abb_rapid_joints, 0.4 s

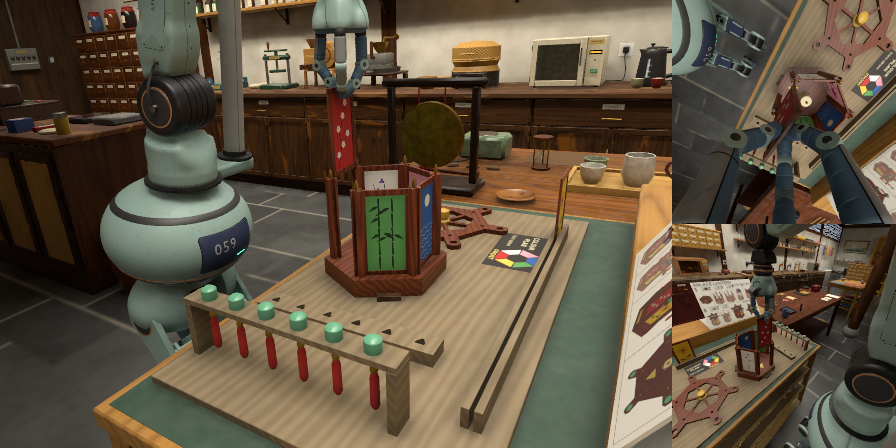R joints -7 -5 110 -1 69 6, 354 39 1139, -3 -1 -100, 100 2 -3, 1, tips 0 -11 147, 5 4 146, -7 5 145. Torso joints 272. Base. Camera 802 -658 1212, -53 77 -36, 84 54 -6
MoveAbsJ [-6.6,-4.9,109.7,-1.2,69.2,5.7], vmax, fine, tool0;
g_MoveTo 0.9;
Set_thumb [0.0,-10.5,146.5];
Set_index [4.9,4.5,145.7];
Set_middle [-6.7,4.6,145.1];
Set_torso [272.4];
Set_base [0.0,0.0,0.0];

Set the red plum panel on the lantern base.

MoveAbsJ [-6.5,-3.0,113.7,-1.2,63.3,5.7], vmax, fine, tool0;
g_MoveTo 0.0;
Set_thumb [0.0,0.4,140.8];
Set_index [-6.9,-4.1,137.8];
Set_middle [3.3,-2.2,139.1];
